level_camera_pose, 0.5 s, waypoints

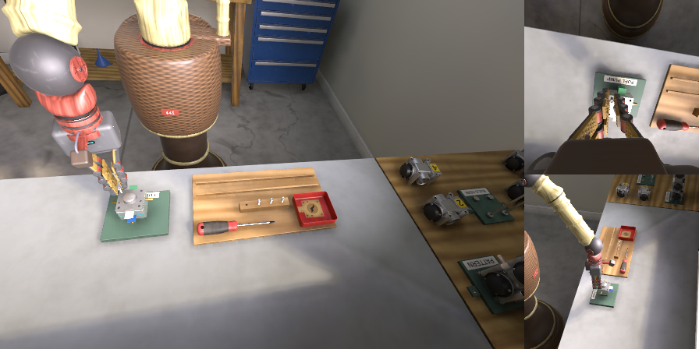R -273 489 337, 1 100 0, 93 -1 38, 9. Camera 601, 10 77 63, 99 -13 0
R432622334501600500593499538009

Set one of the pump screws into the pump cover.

R432624334500600499593500538009
